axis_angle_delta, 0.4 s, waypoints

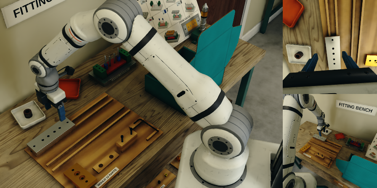R 639 -135 964, 0 0 -100, -87 49 0, 72. Base. Camera 137 646 1913, 17 -69 -70, -97 -23 0

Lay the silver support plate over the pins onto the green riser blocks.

position: 0.9 4.4 -0.6; rotation: 0.97 -0.23 -0.01 0.2
base: 0.0 0.0 0.0
